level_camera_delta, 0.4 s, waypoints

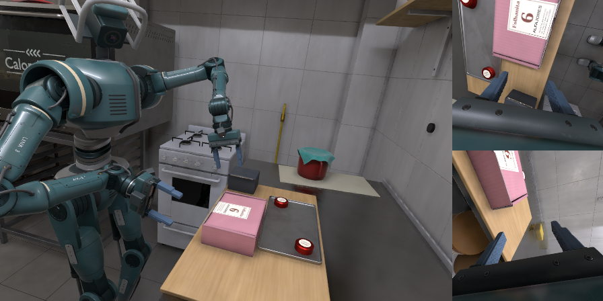R -113 397 654, 93 26 -28, 25 -97 -8, 87. L 44 338 895, 26 96 -9, -92 28 27, 72. Base. Camera 529, 3 31 95, 100 -10 0

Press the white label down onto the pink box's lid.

R498498497500500500503 L499475555501500500518 B500500500
